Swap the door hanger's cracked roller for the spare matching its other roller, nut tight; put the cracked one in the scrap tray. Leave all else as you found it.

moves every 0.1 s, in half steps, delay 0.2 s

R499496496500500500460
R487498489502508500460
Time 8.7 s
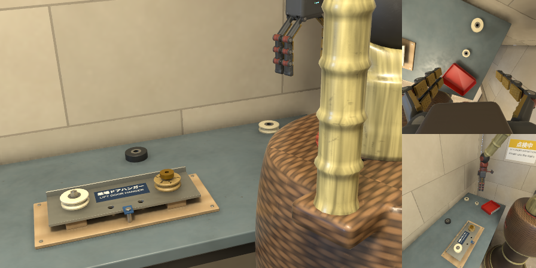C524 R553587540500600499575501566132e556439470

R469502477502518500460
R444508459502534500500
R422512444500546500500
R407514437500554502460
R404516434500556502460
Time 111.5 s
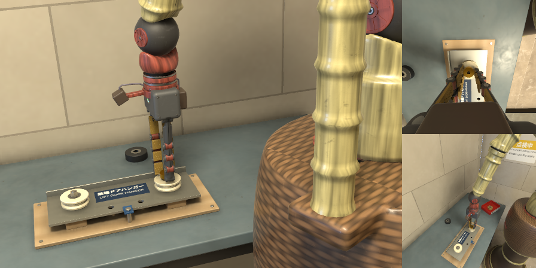C524 R475621487500600500533500406027e508455458

R502496500500500500500
R500498500
R500494500
R502480500
R504458499500500500540
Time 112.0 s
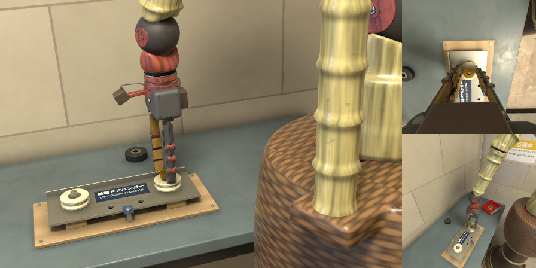C524 R475621487500600500533500406040e508455458

R504434499500500500540
R504414499500500500540
R502404500500500500540
R502404500500500500540
R502410501500500500540
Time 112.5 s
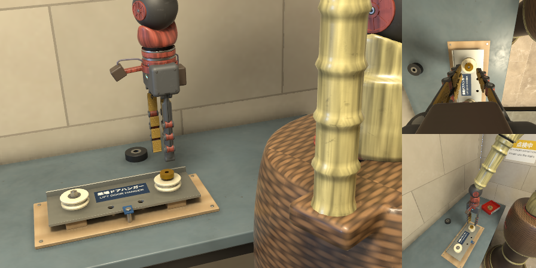C524 R475606487500600501533501406042e514447453

R502422501498500499540
R502442501498500499540
R502460501500500498540
R504478499500500500540
R502488500500500500540
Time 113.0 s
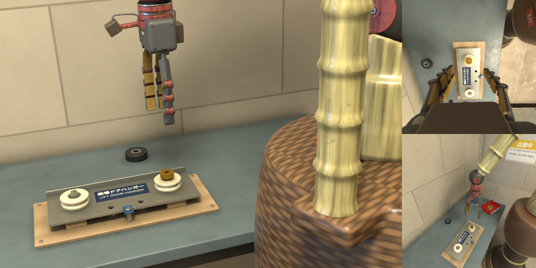C524 R475587487500600500533500405082e524436443

R504496499500500500536
hold
hold
hold
hold
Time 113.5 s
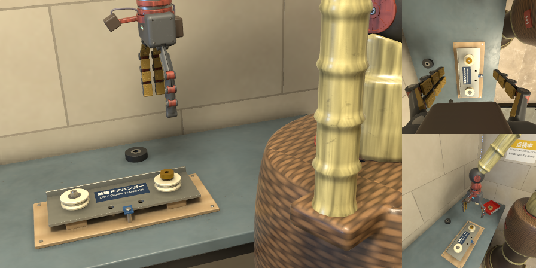C524 R475586487500600500533500406126e526435442

hold
hold
hold
hold
hold
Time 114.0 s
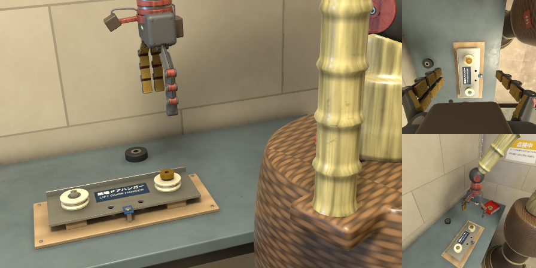C524 R475586487500600500533500406132e526435442

hold
hold
hold
hold
hold
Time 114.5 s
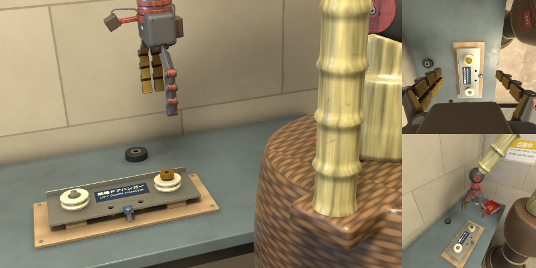C524 R475586487500600500533500406132e526435442

done
